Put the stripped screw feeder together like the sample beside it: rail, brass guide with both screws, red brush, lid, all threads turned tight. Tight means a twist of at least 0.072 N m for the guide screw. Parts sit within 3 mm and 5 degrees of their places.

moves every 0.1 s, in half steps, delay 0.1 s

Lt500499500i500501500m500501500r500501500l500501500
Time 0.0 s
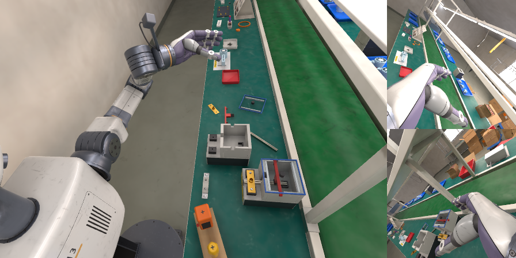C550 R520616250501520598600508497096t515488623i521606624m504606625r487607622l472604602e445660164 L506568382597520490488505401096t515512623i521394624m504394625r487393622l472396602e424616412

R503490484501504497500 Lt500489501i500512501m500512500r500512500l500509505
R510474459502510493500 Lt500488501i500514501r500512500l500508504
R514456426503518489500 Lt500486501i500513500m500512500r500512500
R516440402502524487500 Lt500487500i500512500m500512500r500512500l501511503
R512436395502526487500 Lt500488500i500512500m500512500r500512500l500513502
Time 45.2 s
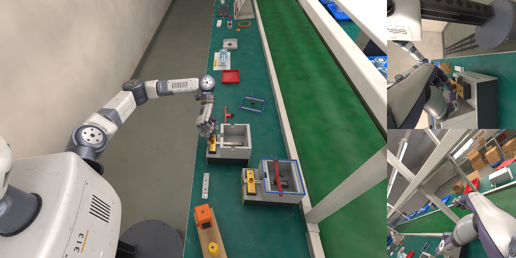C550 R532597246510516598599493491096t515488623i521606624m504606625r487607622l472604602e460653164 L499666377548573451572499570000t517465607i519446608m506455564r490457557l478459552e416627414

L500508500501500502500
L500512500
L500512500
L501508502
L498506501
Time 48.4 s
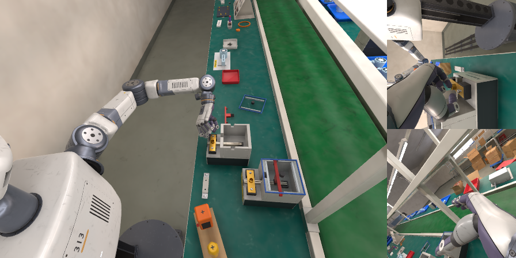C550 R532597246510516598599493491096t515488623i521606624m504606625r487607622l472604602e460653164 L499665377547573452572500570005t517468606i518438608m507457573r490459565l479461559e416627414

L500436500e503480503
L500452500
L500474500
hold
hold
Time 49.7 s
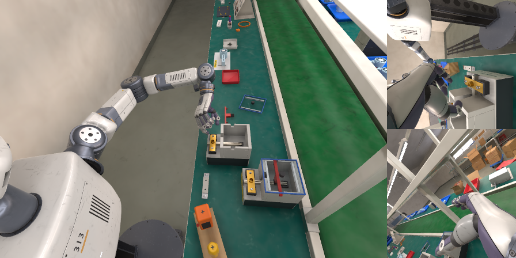C550 R532597246510516598599493491096t515488623i521606624m504606625r487607622l472604602e460653164 L498652377547573451572500570046t518489623i516411625m504444610r489457596l480463579e417623414

Lt498510498i503493499m501476501r500467506l495451504
Lm500492499r500484498l499475493
Lr500491498l500490495
Lm500498500
hold
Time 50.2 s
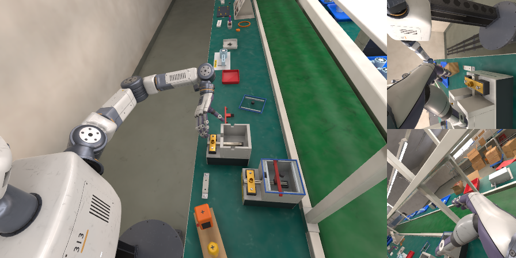C550 R532597246510516598599493491096t515488623i521606624m504606625r487607622l472604602e460653164 L498653377547573451572500570096t515513623i521395625m504395625r487396622l472399604e417623414

L500492494503496501500t500485502i500510501m500510500r500510500l501509505
L497474478506490504500t500483502i500512501m500512500r500512500l501509505
L493454454509480510500t500486501i501512500m500512500r500512500l500508504
L488446424513472515500t500499500i501499500m500501500l500504502
L484446400515464520500t500487500i500506500m500505500r500506500l500505502
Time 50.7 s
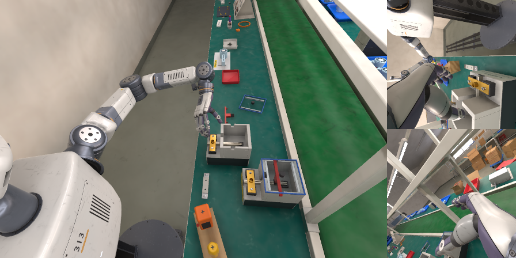C550 R532597246510516598599493491096t515488623i521606624m504606625r487607622l472604602e460653164 L498649373548576456567500574074t515497625i521408626m504406625r488406622l472405607e415621415

L482452382516462522500t500497500i500503500m500505500
L482456373514460525500i500502499
L482460369513460525500t500498500i500501500e557500488
L482464367511458526500t501482498i500509500m500504500
L484468366509458527500t500499500i500503500m500501500
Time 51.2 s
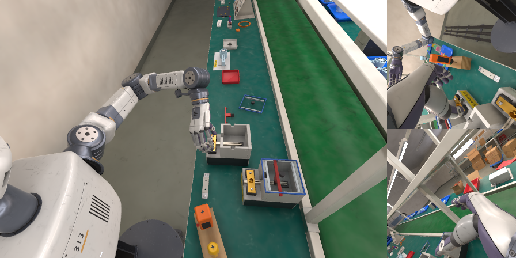C550 R532597246510516598599493491096t515488623i521606624m504606625r487607622l472604602e460653164 L494637344541590484538499593063t515490625i521412626m504412625r488412622l472410609e425620413

L484472366505458528500t500508500i500499500
L484476368503458528500
L482480369504458530500e614480437
L482482369501458529500e610474430
L484486375499460528500e600474425
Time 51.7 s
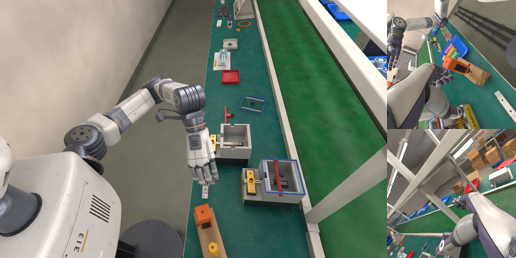C550 R532597246510516598599493491096t515488623i521606624m504606625r487607622l472604602e460653164 L490631315523597499507499600065t515493625i521413626m504413625r488412622l472410609e447618403

L487494389497464524500e582478429
L489502409497470522500
L491508434497476516500
L493512458497484509500
L498508480497492505500
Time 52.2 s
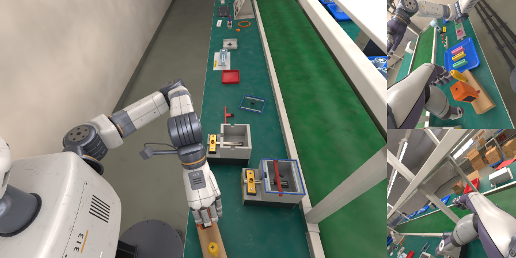C550 R532597246510516598599493491096t515488623i521606624m504606625r487607622l472604602e460653164 L486630290503600502480499598065t515493625i521413626m504413625r488412622l472410609e466613387

hold
hold
hold
L499522503t500499500m500501500r500503500l500502500
L501546502500498500500t500489500i500505500m500503500
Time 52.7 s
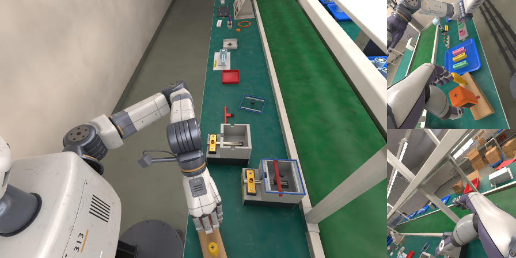C550 R532597246510516598599493491096t515488623i521606624m504606625r487607622l472604602e460653164 L485632288501600501476499597065t515493625i521413626m504413625r488412622l472410609e467614386

L501562502498498501500t500496500i500502500m500501500r500502500
L501562502t501486499i500508500m500505500
L500556500t500505500i500499500m500501500
L500548500t500498500i500504500m500505500r500505500l500506500
L500536500t499497500i500505500m500505500
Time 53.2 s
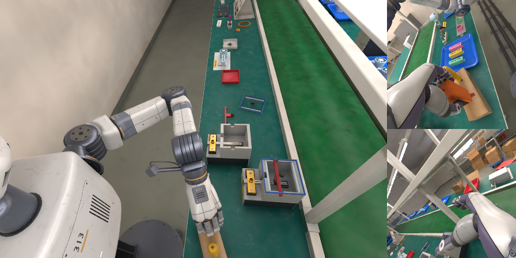C550 R532597246510516598599493491096t515488623i521606624m504606625r487607622l472604602e460653164 L486646288501600500475500597054t515486625i521418626m504417625r488416622l472414609e464623388

L501526502t500497500i500504500m500505500r500505500l500505500
L498514501t500496500i500505500m500505500r500505500l500505500
L500504500t500496500i500506500m500505500r500505500l500505500
Li500506500m500505500r500505500l500505500
Lt500496500i500502500m500505500r500505500l500505500
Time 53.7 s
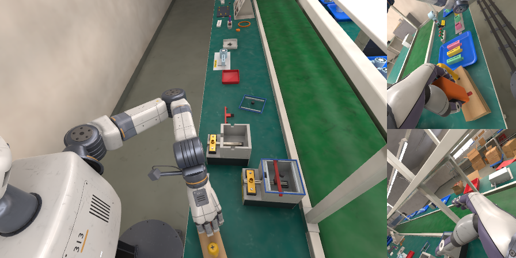C550 R532597246510516598599493491096t515488623i521606624m504606625r487607622l472604602e460653164 L485650288501600500475500597040t515481625i521426626m504425625r488423622l472423609e463625388

Lt500498499i500503499m500501500r500508500l500507500
Lt501483496i500511498m500503499
Lt503467489i499518495m500507497r500504499
Lt504457483i499523493m500510497r500506498
Lm500510497
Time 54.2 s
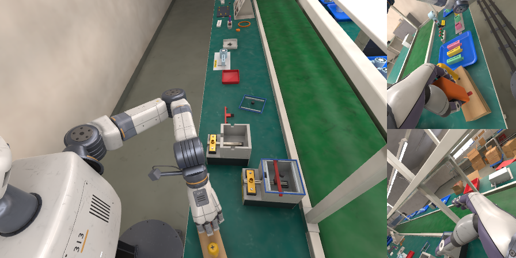C550 R532597246510516598599493491096t515488623i521606624m504606625r487607622l472604602e460653164 L486650288501600500475500597036t516478624i521427626m504427625r487428622l472430609e463625388

Li499525493m500511497r501505499l500501500
hold
Li500525492
hold
L500494500
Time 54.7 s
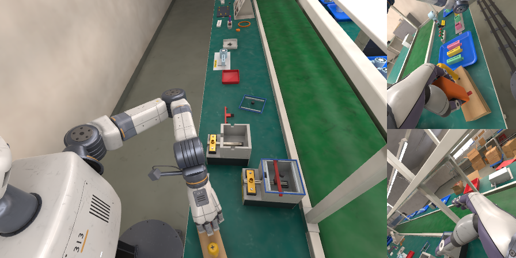C550 R532597246510516598599493491096t515488623i521606624m504606625r487607622l472604602e460653164 L486650288501600500475500597036t516478624i521427626m503427625r487428622l472431609e463625388

L500484500
L500464500
L500442500t502460483r501506499
L499422503
L499410504500498500500
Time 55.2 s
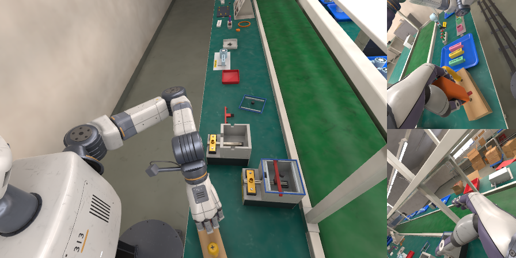C550 R533597246510516598599493491096t515488623i521606624m504606625r487607622l472604602e460653164 L486640288501600500475500597036t516478624i521427626m504427625r488428622l472431609e465620387

L503416528500496500500e494450515
L510434568500492500500
L515456604500490500500
L516470625501488502500
L517478629501488502500t501460484m501512496r500507498
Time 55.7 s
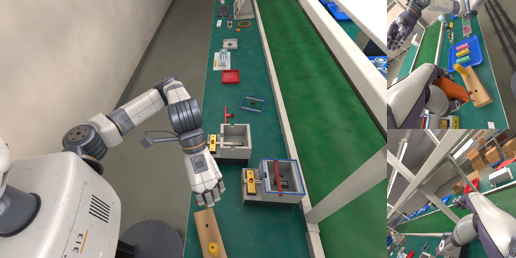C550 R532597246510516598599493491096t515488623i521606624m504606625r487607622l472604602e459653164 L488626305501600500469500595036t516478624i521427626m504427625r488428622l472431609e455613398

L517480629501488502500
L516484627500488500500
L517486629500488500500
L517488629500488500500
L517490629503488501500
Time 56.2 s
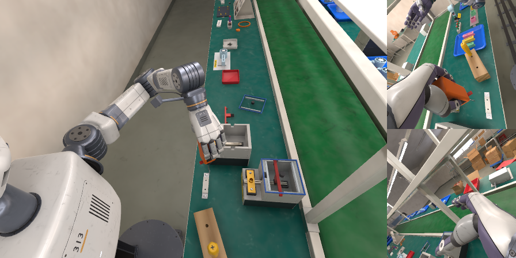C550 R532597246510516598599493491096t515488623i521606624m504606625r487607622l472604602e459653164 L492622337500600499459501591036t515478624i521427626m504427625r487428622l472431609e433613410

L519492628503488501500
L517496629503488501500
L518500625500488500500e444490516
L515504615500488500500
L512508595502490499500
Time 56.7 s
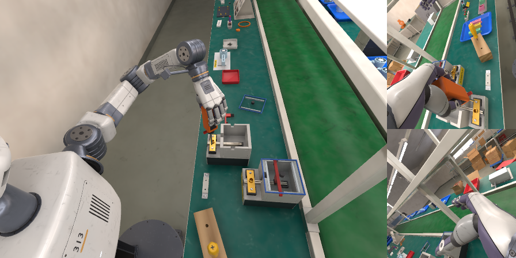C550 R533597246510516598599493491096t515488623i521606624m504606625r487607622l472604602e459653164 L495622365500600499451500587036t515478624i521427626m504427625r487428622l472431609e421612414

L509514571503494501500
L505514542503496501500
L504508518
hold
hold
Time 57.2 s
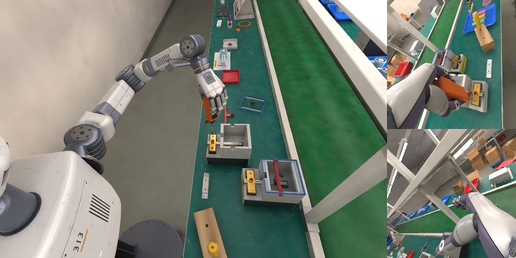C550 R533597246510516598599493491096t515488623i521606624m504606625r487607622l472604602e459653164 L497625378499600500448499585036t515478624i521427626m504427625r487428622l472431609e416611415

hold
hold
L499502498499498498500
L499506496501496497500
L499508496501496497500
L499508498
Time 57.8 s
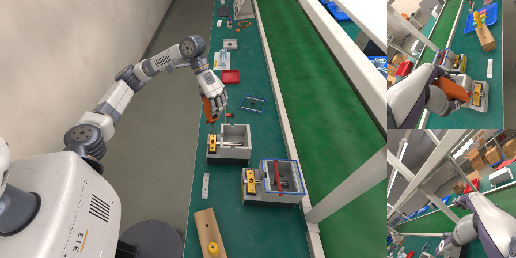C550 R533597246510516598599493491096t515488623i521606624m504606625r487607622l472604602e459653164 L497626377500600501446499584036t515478624i521427626m504427625r487428622l472431609e415611416

L500510500
L500512500
L499510498
L500514500
hold
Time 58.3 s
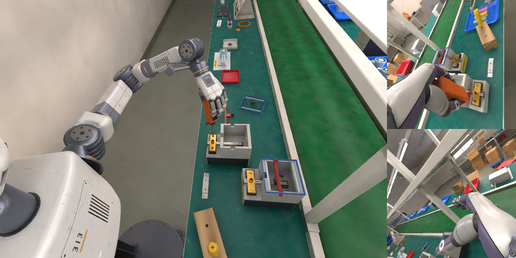C550 R532597246510516598599493491096t515488623i521606624m504606625r487607622l472604602e459653164 L497627377501600501446500584036t515478624i521427626m504427625r487428622l472431609e414611416

hold
L503514501
hold
hold
L501516502
